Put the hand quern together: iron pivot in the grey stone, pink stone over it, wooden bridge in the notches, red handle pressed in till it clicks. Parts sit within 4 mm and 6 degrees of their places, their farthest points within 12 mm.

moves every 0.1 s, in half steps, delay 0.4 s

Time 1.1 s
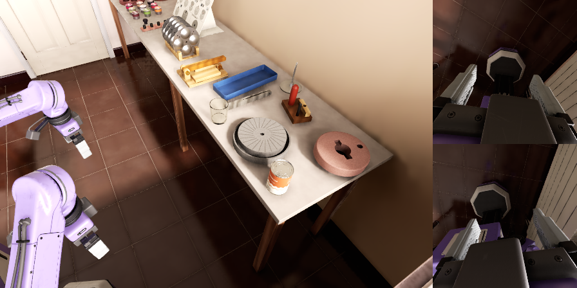C549 R424654309500600500576500435094e422643237 L384664389500600500576500435094e309637366

hold
R500496500 L500496500
R500488500e500488500 L500488500e500488500
R500474500e500474500 L500474500e500474500
R500458500e500458500 L500458500e500458500
R499442498e496444500 L500442500e503448498
R497432499e489434502 L500432500e505442497
R498430501e489432502 L500430500e505440497
R500432500e494434501 L498434501e503440498
R500436500e498438501 L500438500e502440499
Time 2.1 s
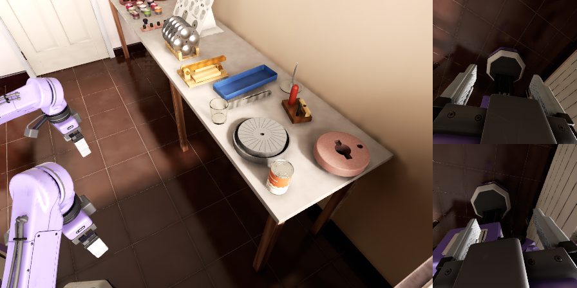C549 R424651309500600500576500435094e422640237 L384661389500600500576500435094e309635366

R500438500e500440500 L500438500e500440500
R500440500e500440500 L500438500e500440500
R500442500e502442499 L500442500e498440501
R500440500e500440500 L500440500e500440500
R500442500e502440499 L500442500e498440501
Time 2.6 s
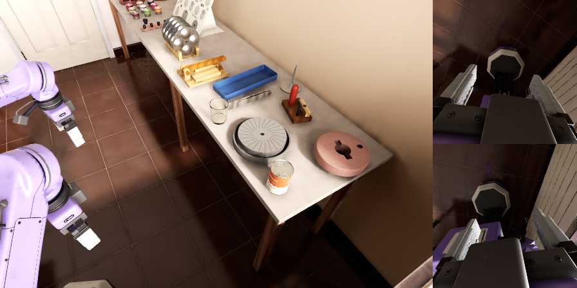C549 R424638309500600500576500435094e421627237 L384648389500600500576500435094e310624365

R500440500e500440500 L500440500e500438500
R500440500e502440499 L499440498e498438501
R500438500e500440500 L500438500e500438500
R500440500e502440499 L500438500e498438501
R500446500e508444497 L500444500e497438502
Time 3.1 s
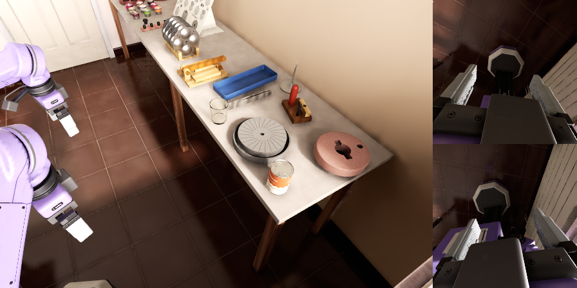C549 R424627309500600500576500435094e421616237 L384637389500600500576500435094e310612365

R500456500e512454497 L500458500e493442504
R500472500 L500472500e493460504
hold
L500494500
hold
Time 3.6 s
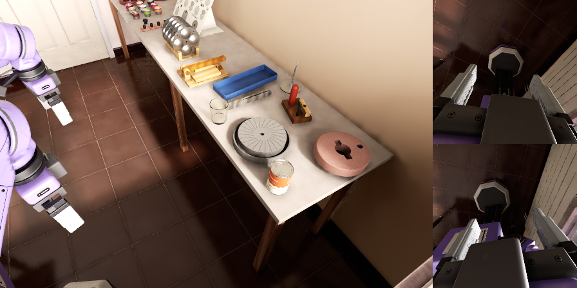C549 R424616309500600500576500435094e421604237 L384625389500600500576500435094e309600365

hold
hold
B502500499
B506500498
B513500495
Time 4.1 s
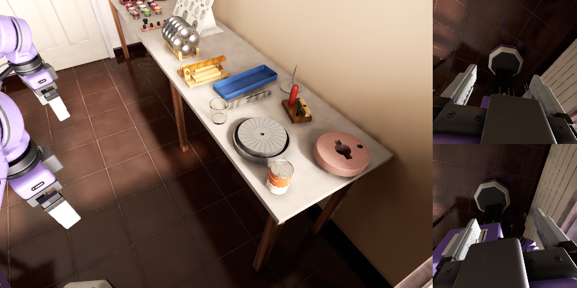C549 R424612309500600500576500435094e423601237 L384622389500600500576500435094e309595366

B520500493
B526500490
B532500488
B537499486
B543499484
B548499483
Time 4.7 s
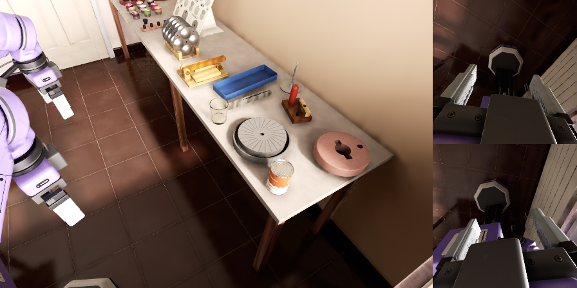C549 R427612310500600500575500434094e425601239 L388622391500600500575500434094e313595370

B553499482
B558499479
R503500501 B562499478
B566499477
R502500499 B568498475
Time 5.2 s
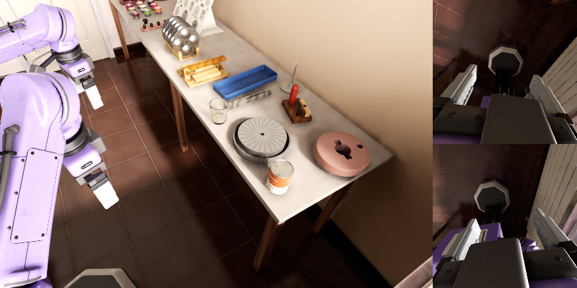C549 R442612320500600500572500430094e436601249 L407622403500600500572500430094e331595385

B571498473
L502500499 B574498473
B576498474
B577498473
B577498473
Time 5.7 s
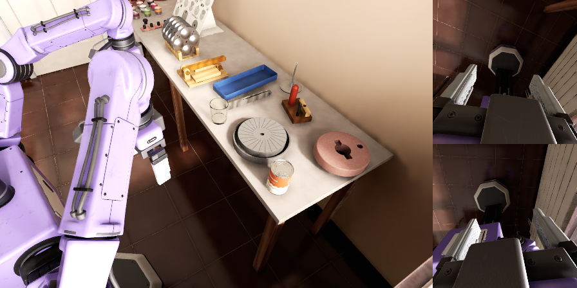C549 R467612334500600500566500425094e455601263 L439622419500600500566500425094e361595407

B578498473
B577498472
B577498472
B575498473
B573498474
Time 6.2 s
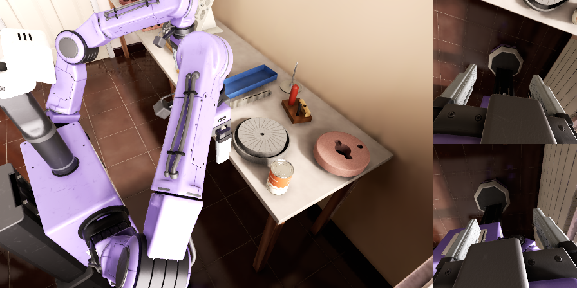C549 R498612348500600500558500419094e480601278 L479622436500600500558500418094e400595431

B570498475
B568498476
B565498478
B561498479
B556499481
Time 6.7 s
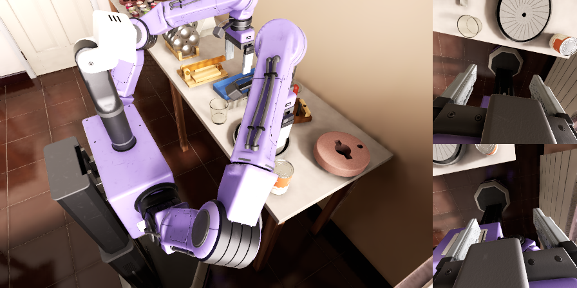C549 R531612359500600500550500413094e505601291 L521622448500600500549500413094e442595451

B551499483
B547499484
B542499484
B536499488
B529499490
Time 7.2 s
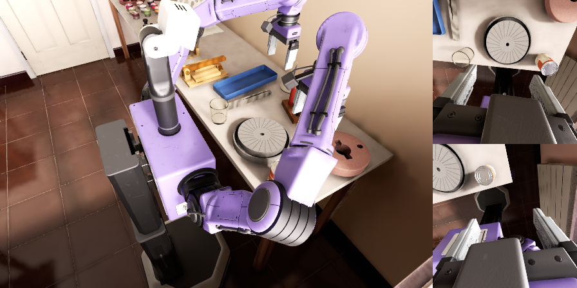C549 R560612365500600500542500409094e528601300 L557622455500600500542500409094e478595465

L496498500 B524499492
B518499495
R496498500 B511500497
hold
hold
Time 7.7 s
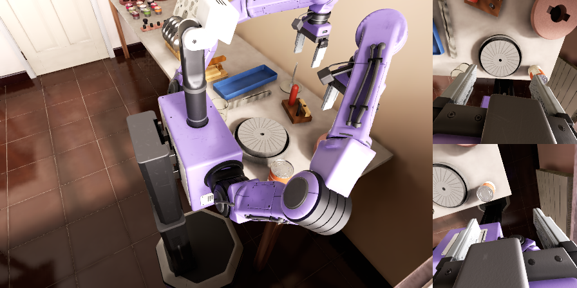C549 R578612368500600500537500407094e542601305 L580622457500600500537500407094e501595472

hold
hold
hold
hold
hold
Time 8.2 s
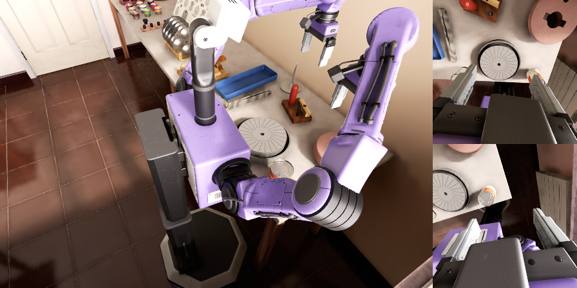C549 R582612369500600500537500407094e547601306 L584622459500600500537500407094e506595473

hold
hold
R507512507500494500460 L501516506500504500460
R516528518500486500460 L504538514500510500460
R530552533500474500460 L508570528500518500460
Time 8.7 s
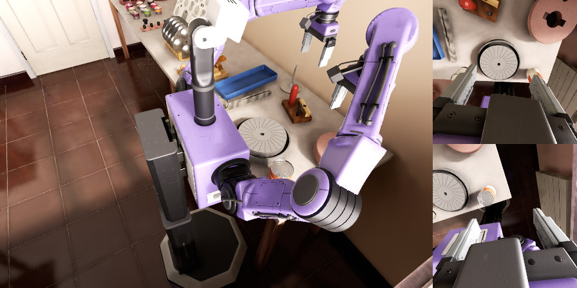C549 R582612368500600500536500407094e546601306 L584622458500600500536500407094e507595473

R542570545500466500474 L513596539500524500476
R547584553500458500500e591560514 L515618547500530500500e498528572
R551590556500454500500e587562519 L515630552500532500500e503538578
R552594557500454500500e576556524 L515636554500534500500e506546578
R552594557502454499500e563548527 L515638554500534500500e509550575
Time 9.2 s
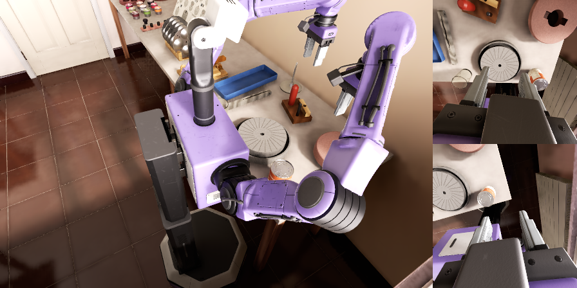C549 R583615370500600500542500409050e550603306 L585626459500600500533500405053e506596476

R552594557502452499500e558548530 L514638553500536500500e512554568
R551594560502452499500e560552533 L514640553500536500500e514556564
R553596559500452500500e561558538 L514640553500536500500e515560559
R553596559500452500500e560562540 L515636552499534498500e515560554
R553596559500452500500e557566542 L512620546499530498500e514556545
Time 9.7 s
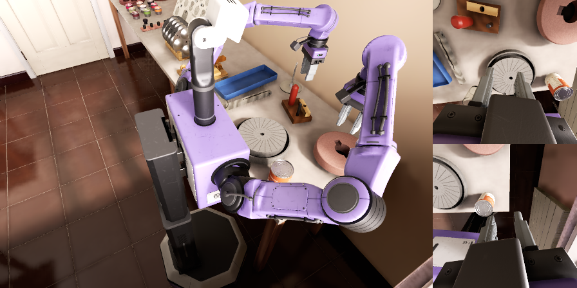C549 R593632381500600499566499424033e566613310 L587650469500600500513500401038e506603490

R550594558503452501500e553568545 L510598539500524500500e512548535
R550594558502452499500e548570548 L507570526502518499500
R552594557502452499500e545572550 L503546517
R552596557502454499500e541574555 L503526508
R552596557500454500500e536578555
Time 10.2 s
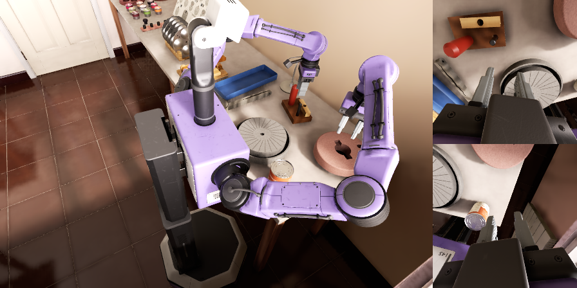C549 R603650392500600499586500449033e577623318 L590676479500600500490500401038e509614501

R552596557500454500500 L499504503500502500500
R551594560500452500500
R553594559502452499500
R550592558502452499500 L500500500
R546584552502458499500e510570562
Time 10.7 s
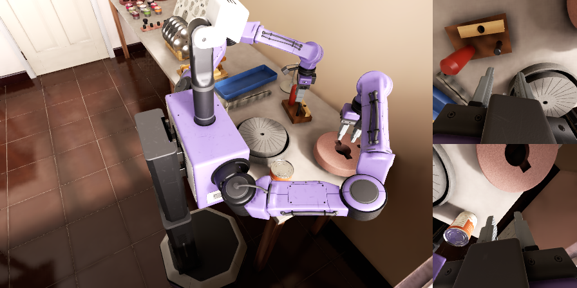C549 R612668403500600500598500478033e585637327 L591686483500600500482500402038e511619504

R539574544501464497500e507562557
R530556533501472497500e503548543
R521536522501480497500e502526529
R510520513
hold
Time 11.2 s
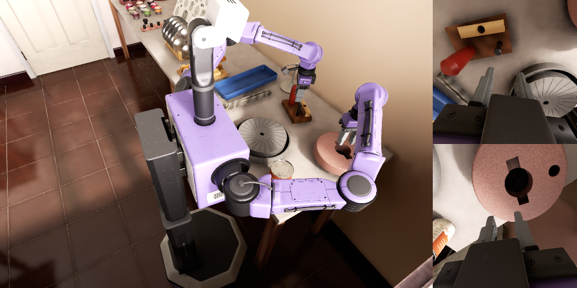C549 R622686414499600500600501509033e589650340 L591686483500600500481500402038e511619504

hold
R501500502500500500500
hold
hold
R500500500
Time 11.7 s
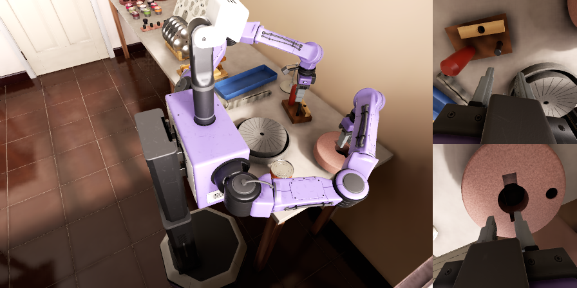C549 R626693419500600500598500522033e589656345 L591686483500600500481500402038e511619504

L501500502
L510506505
L523516511
L535534518500498500500
L541550521
L534564517
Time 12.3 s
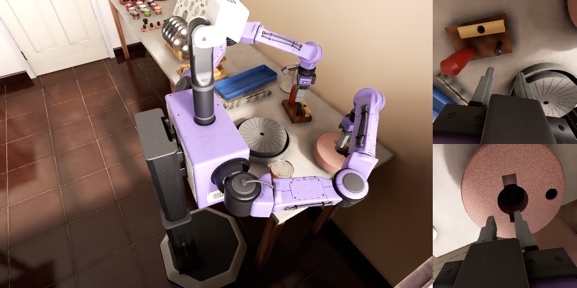C549 R626693419500600500598500522033e589656346 L591686483500600500481500402038e511619504

L522570512
L510566505e516534507
L504556502
L500544500
L500532500
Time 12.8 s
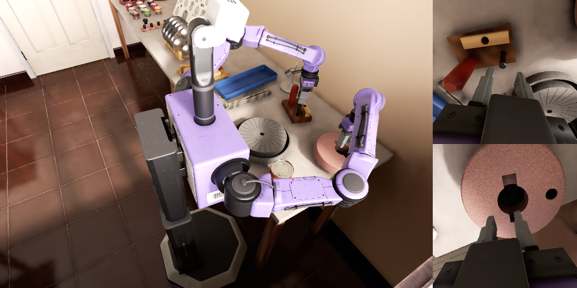C549 R626694419500600500598500522033e589656346 L597692486500600500482500402038e516622503

hold
hold
hold
hold
L500500500500500500462
